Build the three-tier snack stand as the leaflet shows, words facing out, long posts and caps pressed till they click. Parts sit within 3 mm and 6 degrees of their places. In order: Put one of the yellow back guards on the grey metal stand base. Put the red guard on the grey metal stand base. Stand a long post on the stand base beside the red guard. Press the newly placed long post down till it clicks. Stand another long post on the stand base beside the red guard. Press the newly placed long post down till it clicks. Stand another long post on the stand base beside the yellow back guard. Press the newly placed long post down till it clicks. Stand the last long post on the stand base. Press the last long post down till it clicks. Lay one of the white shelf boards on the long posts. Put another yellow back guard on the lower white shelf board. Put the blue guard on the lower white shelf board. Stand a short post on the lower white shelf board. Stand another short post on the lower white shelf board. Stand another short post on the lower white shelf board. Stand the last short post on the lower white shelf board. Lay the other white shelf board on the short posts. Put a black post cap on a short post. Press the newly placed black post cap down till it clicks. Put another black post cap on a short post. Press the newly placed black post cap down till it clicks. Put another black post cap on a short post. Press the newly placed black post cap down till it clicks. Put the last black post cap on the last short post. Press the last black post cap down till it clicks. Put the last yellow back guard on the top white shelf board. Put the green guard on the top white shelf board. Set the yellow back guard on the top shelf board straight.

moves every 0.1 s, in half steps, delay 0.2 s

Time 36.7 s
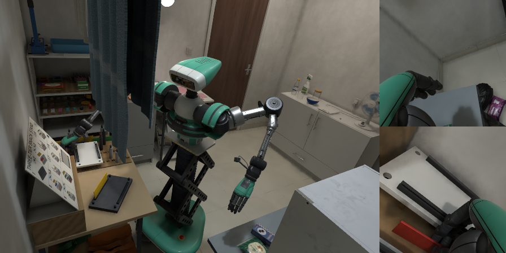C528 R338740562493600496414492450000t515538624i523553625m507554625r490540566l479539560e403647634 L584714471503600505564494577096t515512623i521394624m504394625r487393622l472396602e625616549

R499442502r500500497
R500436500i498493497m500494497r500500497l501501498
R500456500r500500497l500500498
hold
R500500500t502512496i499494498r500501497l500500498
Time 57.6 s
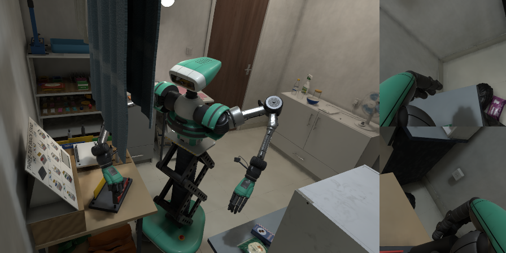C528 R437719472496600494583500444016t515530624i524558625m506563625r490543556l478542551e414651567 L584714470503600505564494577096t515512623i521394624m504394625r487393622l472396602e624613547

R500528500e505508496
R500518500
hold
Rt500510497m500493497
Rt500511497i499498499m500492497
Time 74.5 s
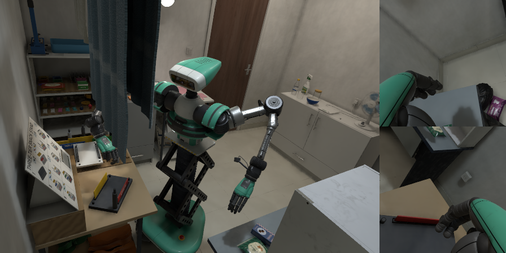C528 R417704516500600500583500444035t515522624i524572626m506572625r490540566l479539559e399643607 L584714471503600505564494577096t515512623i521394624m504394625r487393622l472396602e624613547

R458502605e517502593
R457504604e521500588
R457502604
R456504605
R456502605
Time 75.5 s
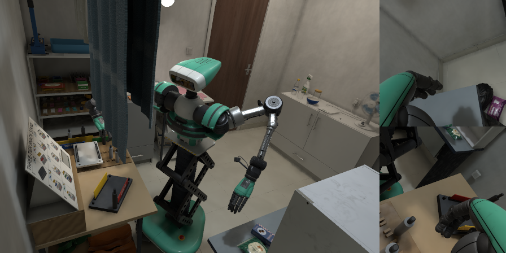C528 R395705569500600500583500444035t515522624i524572626m506572625r490540566l479539560e411644650 L584714471503600505564494577096t515512623i521394624m504394625r487393622l472396602e624614547

R457504606
R457502606500500500500
R457504604
R457508602
R460512597
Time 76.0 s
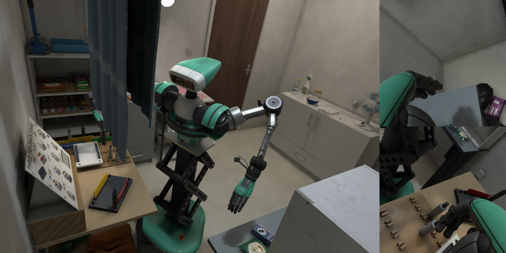C528 R384705595500600499583499444035t515522624i524572626m506572625r490540566l479539560e420644662 L584714471503600505564494577096t515512623i521394624m504394625r487393622l472396602e624614547

R472526571
R484540539
R494532515
hold
R500500500
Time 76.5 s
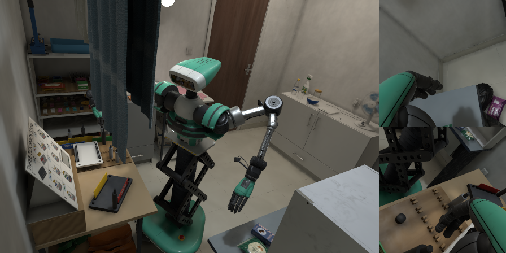C528 R376712613500600499583499444035t515522624i524572626m506572625r490540566l479539560e423644664 L584714471503600505564494577096t515512623i521394624m504394625r487393622l472396602e624614547

hold
R500502500
R500522500502498501500
R500542500
R500558500
R498564499t500502500i500496500m500498500
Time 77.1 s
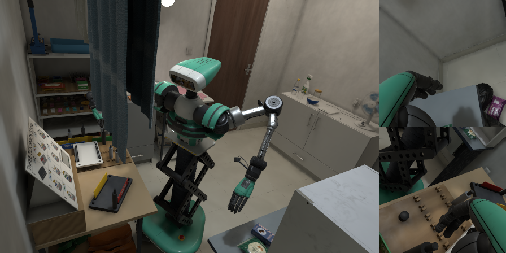C528 R376717613500600500583500444035t515522624i524572626m506572625r490540566l479539560e422644663 L584714471503600505564494577096t515512623i521394624m504394625r487393622l472396602e624614547

R500558500t500505500i500494500m500495500
R500544500i500494500
R502524501t500504500i500494500m500495500
Rt500504500i500494500m500495500
Ri500494500m500495500
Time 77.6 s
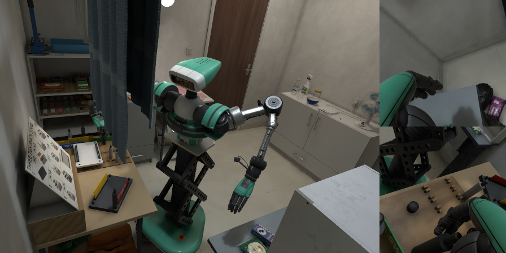C528 R376729613500600500583500444024t515527624i524565626m506566625r490540566l479539560e418645660 L584714471503600505564494577096t515512623i521394624m504394625r487393622l472396602e624614547

Rt500504500m500495500
Rt500499500i500499499m500495500
R498496499t500502500i500496499m500499500
R498482499t501508498i499495498m500499498r500500499l500500499
R500464500t501511497i499495498m500498498r500500497l500500497
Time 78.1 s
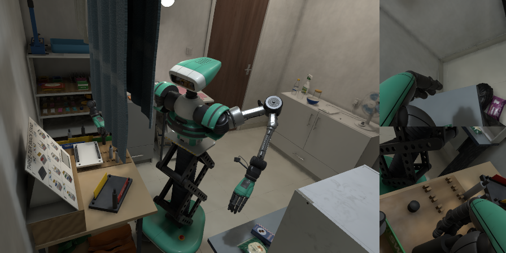C528 R376729613500600500583500444019t515526625i524561626m506561626r490540566l479539560e419645660 L584714471503600505564494577096t515512623i521394624m504394625r487393622l472396602e624614547

R500448500i499495499l501500497e517502518 Le501500498
R501442498i499494499m500496499r500500497
R500460500t501509498r500500497l501501497
Rt501510498i499493498
Rr500500497l500500498
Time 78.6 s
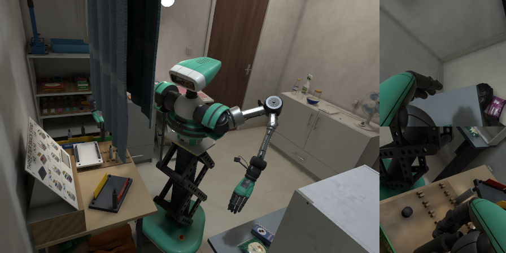C528 R376718613499600500583500444017t515529624i524560626m506562625r491540562l480539556e421645663 L584714471503600505564494577096t515512623i521394624m504394625r487393622l472396602e624613547

Rr499500497l500500498
R501496498t502511497m499495498l500500498
R511478492r500501498l500501498
R519460485
R527464478500494500500i498493498m500495498l500501499
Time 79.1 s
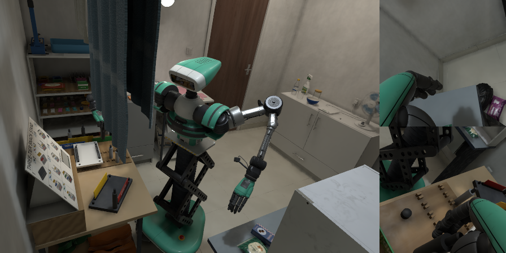C528 R377716612500600500583500444017t515529624i525560626m506561625r490540558l479540552e422645664 L584714471503600505564494577096t515512623i521394624m504394625r487393622l472396602e624614547

R534478475500486500500t502511497r499501499l500501499
R539490469501480498500t502512497
R547494462501478498500i499492497r500501499l500501499
R564494448501474498500r500502499
R579494436501470498500
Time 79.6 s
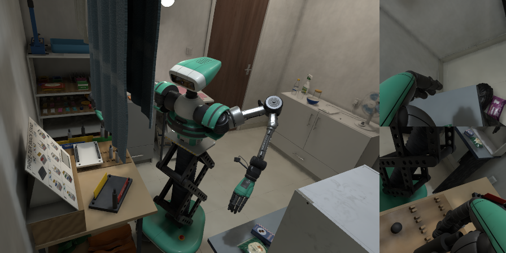C528 R385711607500600501588501453017t515529624i524560626m506561625r490541557l478541551e424645665 L584714471503600505564494577096t515512623i521394624m504394625r487393622l472396602e624613547

R587492426501468498500
R587492421501468498500
R583492420499466497500
R580492418499464497500
R575492413499462497500
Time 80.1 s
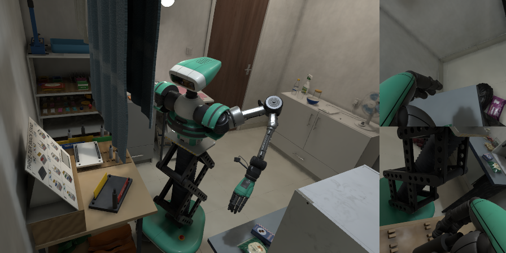C528 R407709588500600502598500482017t515529624i525560626m506561625r490543556l478542550e418644660 L584714471503600505564494577096t515512623i521394624m504394625r487393622l472396602e624613547

R573492409501462498500
R568492409501462498500e442500404
R561492410501460498500e447494391
R549492411500460500500e455490384
R544492412500460500500
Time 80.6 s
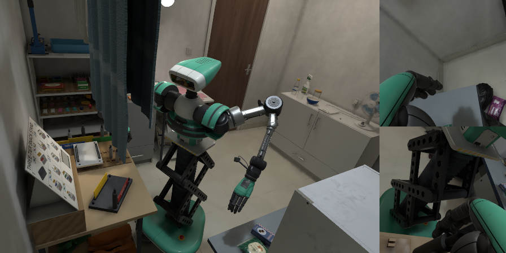C528 R424708568500600503599499512017t515529624i525560626m506561625r490543556l478542550e407645643 L584714471503600505564494577096t515512623i521394624m504394625r487393622l472396602e624613547

R537492409500460500500
R533494407501462498500
R529496416501464498500
R524498429500464500500e508496396
R519500438497466501500e513494412
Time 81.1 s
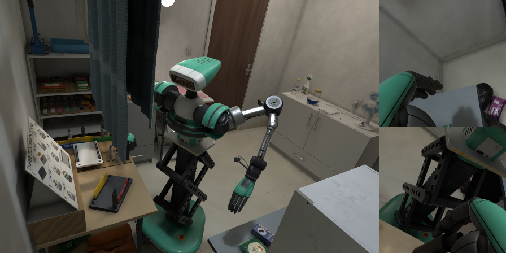C528 R435706545500600505589498546017t515529624i525560626m506561625r490543556l478542550e399644611 L584714471503600505564494577096t515512623i521394624m504394625r487393622l472396602e624613547

R517508441498470499500e518502419
R518530440500482500500e522514424
R517554441e524524429
R511566463
R503560486
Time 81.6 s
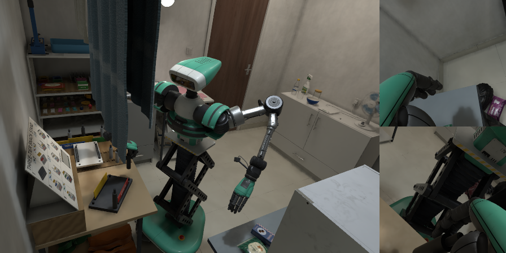C528 R440710529500600505575497566017t515529624i525560626m506561625r490543556l478542550e403644587 L584714471503600505564494577096t515512623i521394624m504394625r487393622l472396602e624613547

R500536500
hold
hold
hold
R500502500496500500500
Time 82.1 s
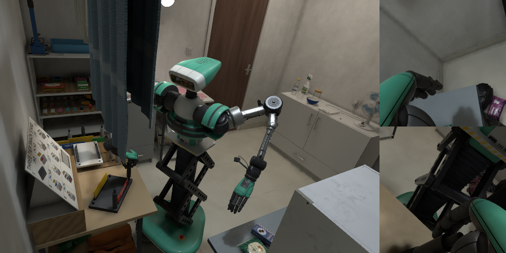C528 R441720525499600504576498565017t515529624i525560626m506561625r490543556l478542550e406650581 L584714471503600505564494577096t515512623i521394624m504394625r487393622l472396602e624614547

R499504502494500499500
R499508502
R499512502
R500516500
R500516500
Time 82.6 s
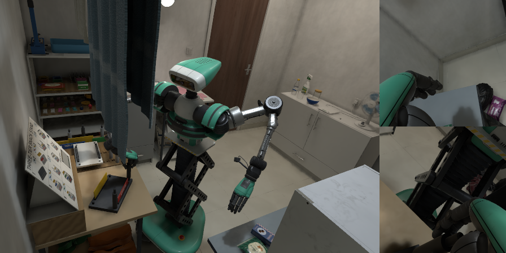C528 R441721525500600501576499565017t515529624i525560626m506561625r490543556l478542550e405650582 L584714471503600505564494577096t515512623i521394624m504394625r487393622l472396602e624614547

R500518500
R500520500
hold
R500504500
hold
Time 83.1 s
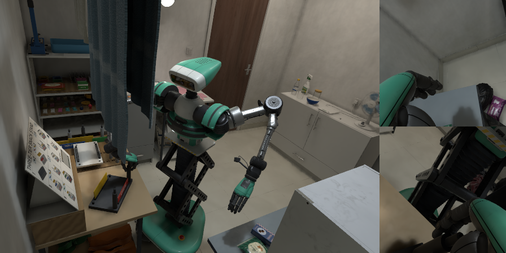C528 R441726525500600502576499565017t515529624i525560626m506561625r490543556l478542550e406653582 L584714471503600505564494577096t515512623i521394624m504394625r487393622l472396602e624614547

hold
Rt501506499i499496499m500497499
Rt500501500i500499500m500499500
Rt500499500i500501500m500501500
Rt500499500i500502500m500502500
Rt500498500i500502500m500503500
Rt500498500i500503500m500503500
Rt500495500i500509500m500506500r500499504l500499503
Rt500497500i499507500
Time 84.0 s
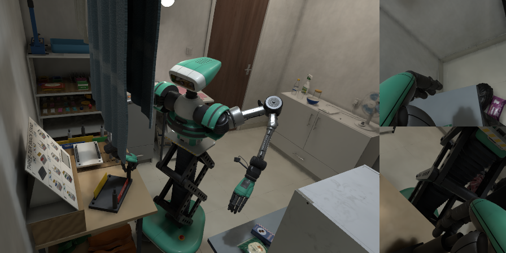C528 R441726525500600501576499565022t515526625i525562626m506564625r490543556l478542550e406653582 L584714471503600505564494577096t515512623i521394624m504394625r487393622l472396602e624614547

Rt500499500r500498507l501498506
Rl500499503
Rm500501500r500500503
R498500499r500500502l500500502
R497492496r500500502
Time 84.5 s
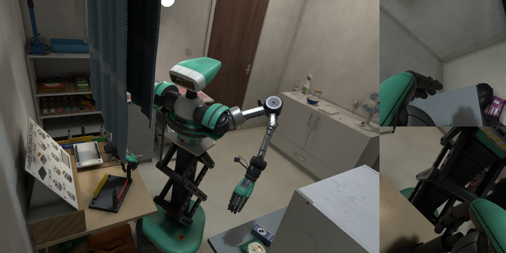C528 R441726525500600501576499565031t515523625i524570626m506569625r490540563l478540556e406653582 L584714471503600505564494577096t515512623i521394624m504394625r487393622l472396602e624614547

R499476497e498484504
R498464499r500500501l501500501e496478503
R499464502498500499500
R499470502l500500501
R500476500496500500500
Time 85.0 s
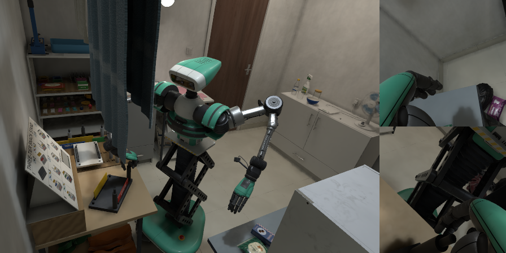C528 R441721525500600501576499565032t515523625i524570626m506570625r490541565l479540558e405650582 L584714471503600505564494577096t515512623i521394624m504394625r487393622l472396602e624613547

R500484500l500499501
hold
hold
Rt500504500i500495500m500497500
Rt500509500i500493500m500491500
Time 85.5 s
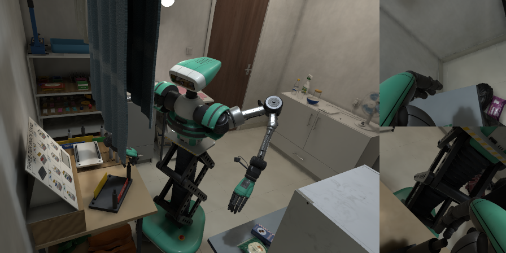C528 R441717525500600499576501565032t515523625i524570626m506570625r490541566l478539560e404648584 L584714471503600505564494577096t515512623i521394624m504394625r487393622l472396602e624614547

Rt500511500i500492499m500489500
Rt500505500i500493500m500494500
Rt500502500i500497500
Rt501508497i499495498m500496498l500500499
R500500500t500502500i500499500m500498500l501500500
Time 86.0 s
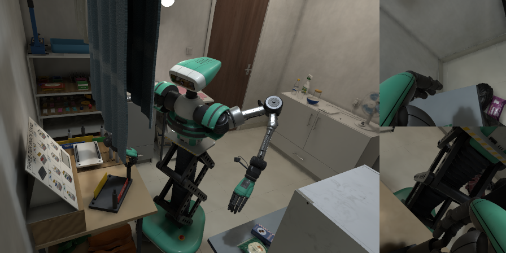C528 R441717525500600499576501565012t515533625i524560626m506560626r490541566l478539560e404648584 L584714471503600505564494577096t515512623i521394624m504394625r487393622l472396602e624614547

R500510500t501505499i500497499m500498499
R500520500t501510497i499493498m500495498r500500497l500501498
R500528500t501514495i498492497m500494497l501500497
R497536501t501511496i499495498m500497498r500500497l501500497
R496536500t501509497i499496499m500498499r500500497l501500498
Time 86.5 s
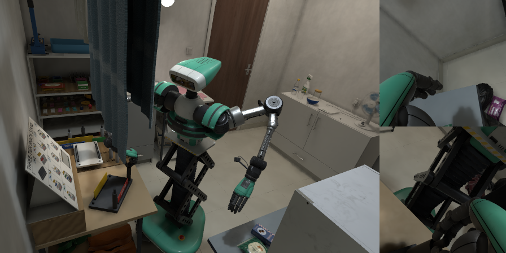C528 R441718525500600499576500565004t515536624i523556624m506556624r490541563l479539557e405649583 L584714471503600504564494577096t515512623i521394624m504394625r487393622l472396602e624613547

Rt501508497i499497500m500499500r500500497l500500498
R495534497t501512496i499496500m500498500r500500497l500500498
Rt502514496i499495500m499498499r500500497l500500498
R495532497i499495499l500501498
R495516497m500498499r500501498l500501498
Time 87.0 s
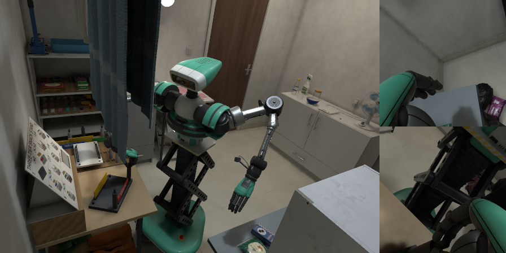C528 R441718525500600500576500565005t515535624i523555624m506555624r490540560l479539554e405650583 L584714471503600504564495577096t515512623i521394624m504394625r487393622l472396602e624613547

R495500497t501511496i499496499m500499499e498492504
R496482498t501509497i499497499r499501498l500501499e497484505
R498466499t500505498i500498499m500499499r500501499
R503452499t500501500i500499499m500498499r500500501
R500452504498502499500t500497501i500499500m500499500l500499501
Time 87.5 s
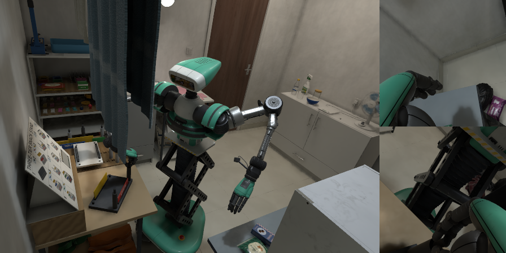C528 R440717525500600500576500565004t515538623i523557625m506557624r490541557l478541552e404649584 L584714470503600505564494577096t515512623i521394624m504394625r487393622l472396602e624614547

R488468527500512500500t500497501i500501500m500500499
R470490557500522500500t500492501i500507501m500507501r500500502l501498502
R457500581501532498500t500487500i500513500m500513501l501498503e475492607
R450498595501538498500t500488500i500513500m500513501r500499506l500500505e482490624
R448496602501540498500
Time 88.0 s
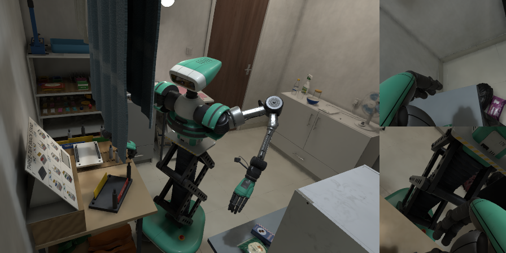C528 R437709532500600499582501557013t515532624i524561625m506560624r490541559l479539553e402645592 L584714470503600505564494577096t515512623i521394624m504394625r487393622l472396602e624613547

R450496603501540498500m500504501r500500504l500500502
R449498600501540498500r500500502l500500502
R448496599502540501500
R448496599502540501500r500500501
R449498600503540499500l501500501
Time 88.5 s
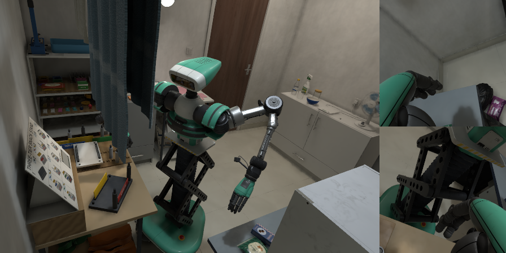C528 R423708557500600498597500525034t515522624i524571625m506572625r490540565l478539558e401644626 L584714471503600505564494577096t515512623i521394624m504394625r487393622l472396602e624613547

R448498602503540499500
R448498602503540499500
R449498600500540500500
R449498600500540500500e567504574
R449496600502540501500e566508564
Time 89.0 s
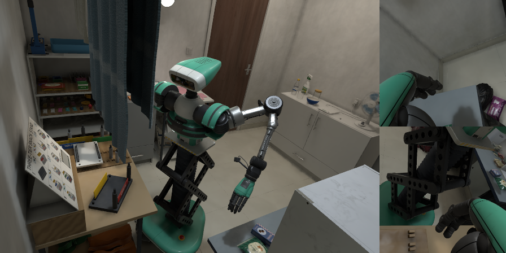C528 R410707583500600499599500489035t515522624i524572625m506572625r490540566l479539560e414644655 L584714471503600505564494577096t515512623i521394624m504394625r487393622l472396602e624614547

R448496599503540499500e560506550
R448496599501540498500e558500544
R448500602501540498500e550502533
R449498600502540501500e546502529 Le500500500
R451498596502540501500
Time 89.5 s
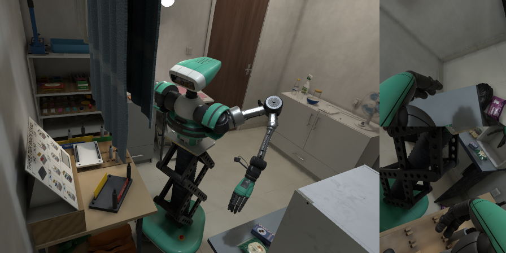C528 R395706611501600499587499451035t515522624i524572625m506572625r490540566l479539560e433645672 L584714471503600505564494577096t515512623i521394624m504394625r487393622l472396602e624614547

R460496581502536501500
R469500563502530501500
R474502550502524501500
R478508542500520500500
R481524535
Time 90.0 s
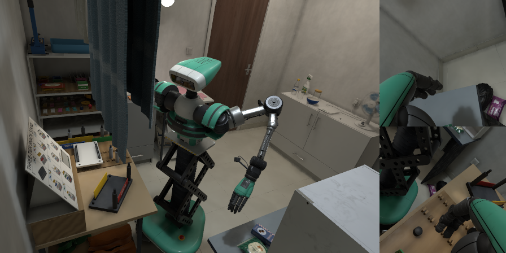C528 R385706629500600499571500429035t515522624i524572625m506572625r490540566l479539560e440645676 L584714471503600505564494577096t515512623i521394624m504394625r487393622l472396602e624614547

R486538527502504501500
R493530514
hold
hold
hold
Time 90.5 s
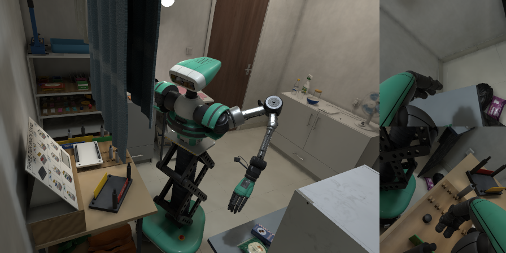C528 R382712636500600500565500424035t515522624i524572625m506572625r490540566l479539560e439645676 L584714471503600505564494577096t515512623i521394624m504394625r487393622l472396602e624614547

hold
R500522500
R500544500
R498562499
R498564499t500502501i500499501m500497500
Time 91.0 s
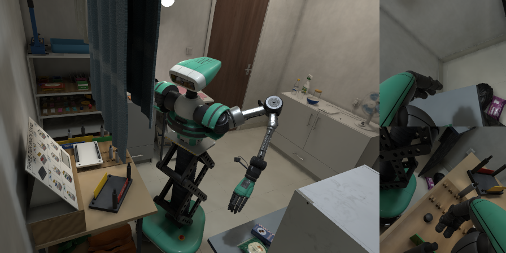C528 R382715636500600500565500424035t515522624i524572625m506572625r490540566l479539560e439645676 L584714471503600505564494577096t515512623i521394624m504394625r487393622l472396602e624613547

R500558500t500504501i500497501m500495500
R502544501t500505500i500496500m500495500
R502524501t500506500i500494500m500495500
Rt500506500i500494500m500495500e504506502
Rt500505500i500495500m500495500
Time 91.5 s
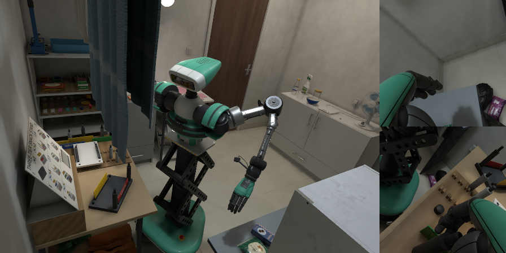C528 R382729636500600500565500424024t515527625i524567626m506566626r490540566l479539560e435647673 L584714471503600505564494577096t515512623i521394624m504394625r487393622l472396602e624614547

Rt500506500i500494500m501494500
Rt500503499i500498499m500499499
R498496499t500507498i499497499m500497498l500500499
R498482499t501512496i499496498m500496497r500500497l500500497
R501464498t501514496i499494499m500494498
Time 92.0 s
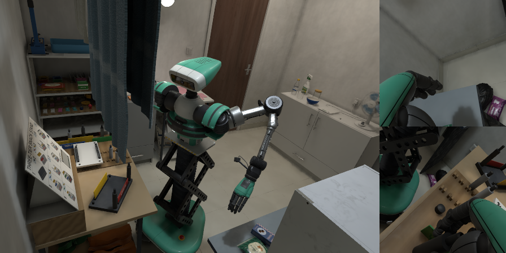C528 R382729636500600500565500424018t515530625i524563626m506563626r490540566l479539559e435647673 L584714471503600505564494577096t515512623i521394624m504394625r487393622l472396602e624613547

R503448499t501513496i499494498r500500497l501500497
R500442500r500500497l501501498
R500460500l501501498
Rt501512497m500493497r499500497l500500498
hold
